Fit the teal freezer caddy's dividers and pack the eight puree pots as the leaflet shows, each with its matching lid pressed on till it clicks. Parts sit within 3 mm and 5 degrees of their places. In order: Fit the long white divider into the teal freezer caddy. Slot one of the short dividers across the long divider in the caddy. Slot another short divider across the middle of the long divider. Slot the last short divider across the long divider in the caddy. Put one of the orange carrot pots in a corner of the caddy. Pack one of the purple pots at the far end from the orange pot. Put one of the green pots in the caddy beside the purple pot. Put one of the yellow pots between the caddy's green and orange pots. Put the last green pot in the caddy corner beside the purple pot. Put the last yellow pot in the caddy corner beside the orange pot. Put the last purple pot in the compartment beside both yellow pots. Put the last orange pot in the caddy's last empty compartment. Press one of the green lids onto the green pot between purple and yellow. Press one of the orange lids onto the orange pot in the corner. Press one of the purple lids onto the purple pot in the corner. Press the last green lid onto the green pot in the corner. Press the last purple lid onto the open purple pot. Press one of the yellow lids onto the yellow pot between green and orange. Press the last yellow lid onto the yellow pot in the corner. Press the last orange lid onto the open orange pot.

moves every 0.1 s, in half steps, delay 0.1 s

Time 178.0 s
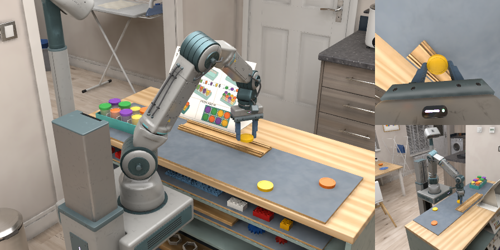C526 R540710647501600500404501473053e500605583

R402486559
R403486558500504500500
R403486558
R403484558
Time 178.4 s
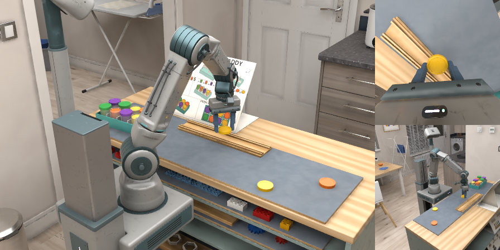C526 R520707659501600500403501475053e492602589

R403486558501502502500
R404486556
R403486557500502500500
R402486559500502500500e485504535
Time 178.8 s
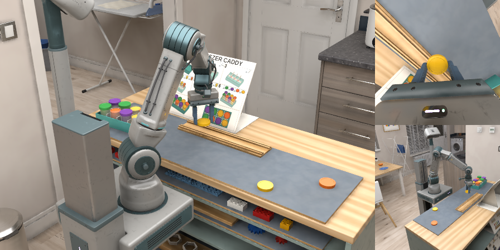C526 R500704671500600500403500476053e487601596

R402486561500504500500e488508538
R405486558e488510542
R403486558500502500500
R403486558500502500500
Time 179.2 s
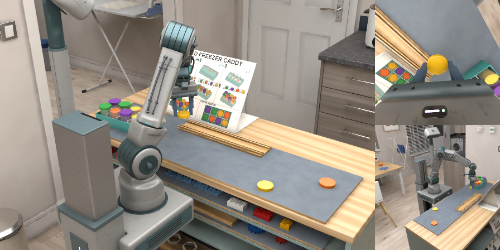C526 R480701683500600500402500478053e484603605

R403486558
R403488558502502499500
R403490558502502499500
R402492559502504499500
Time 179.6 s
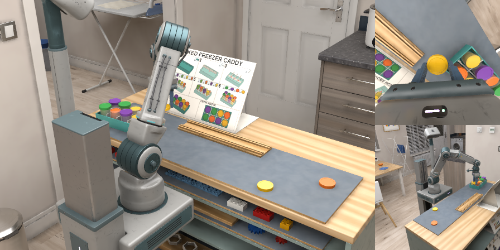C526 R460699695500600500402500480053e479607616

R402494559
R403496558501502502500
R408498554501502502500e469536562
R425498544e472532550
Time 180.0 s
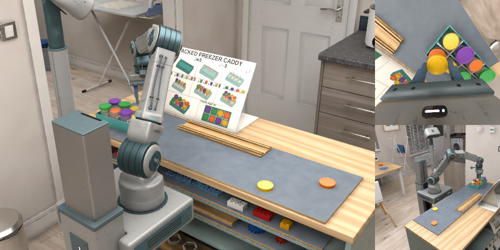C526 R440698707500600500402500482053e473613629

R444498532e475524537
R471498517
R490500507
hold
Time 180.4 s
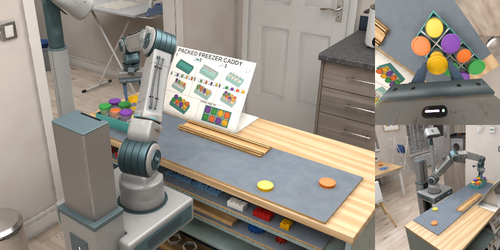C526 R433698712500600500402500482053e469617634

hold
hold
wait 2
R503512497
R505524496
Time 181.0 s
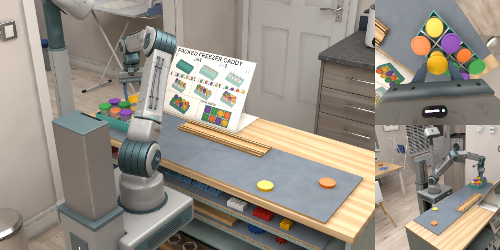C526 R433699711500600500402500482053e469617634

R503532497
R502530499
R499524498
R500518500
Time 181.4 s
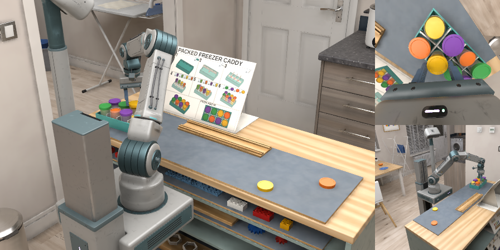C526 R433705711500600500402500482053e470618636

R500518500
R502522499
R502524499
R500522500
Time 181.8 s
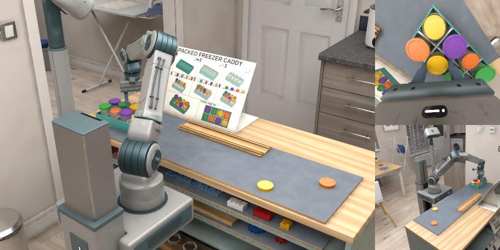C526 R433707711499600500402500482053e470619636

R500524500
R502520499
R502510499
R502500499
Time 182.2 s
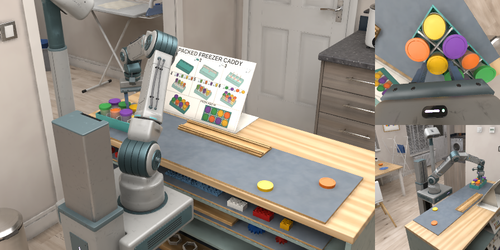C526 R433708711499600501402499482053e470619636

R502490499
R502484499
R500484500
hold
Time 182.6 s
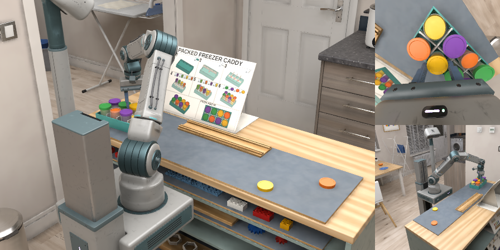C526 R433706711500600500402500482053e470618636

hold
R499500498
hold
hold
hold
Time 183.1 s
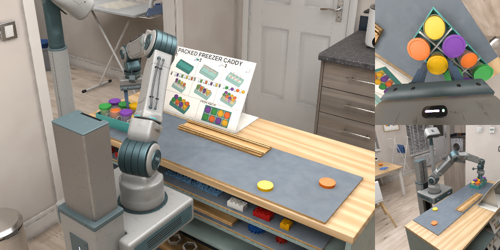C526 R433706711500600500402500482053e470618636

R500504500
R500510500
R500512500
R500508500500502500516
hold
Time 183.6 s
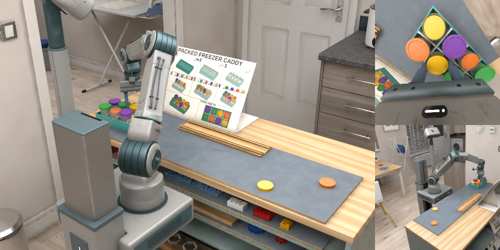C526 R433708711500600500402500482067e470619636

hold
R500500500
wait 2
R500482500
R505466496
R528460470
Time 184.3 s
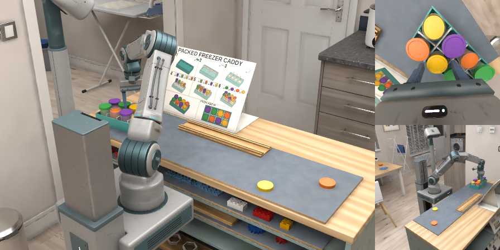C526 R433704711500600500401500483069e469618635

R555470443e531458438
R575482423e538452422
R583496415
R584506412
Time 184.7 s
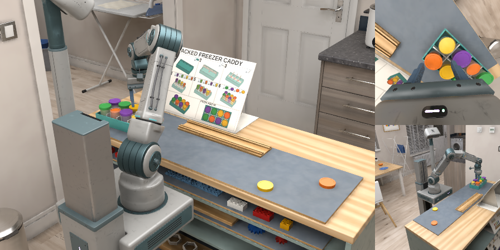C526 R447700697500600501401500483069e475608620

R584510412
R586512413
R584512414
R584512412
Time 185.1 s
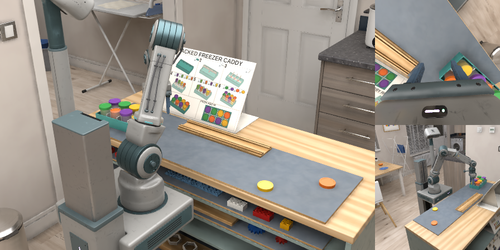C526 R464703679500600501401500483069e476600603

R584512412
R584512412498500501500e487480436
R584512414
R584512414
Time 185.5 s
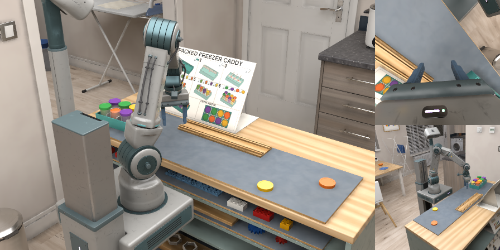C526 R481705661500600500402500483069e473596590

R583512415
R582512413
R582512413
R584512412500500500500
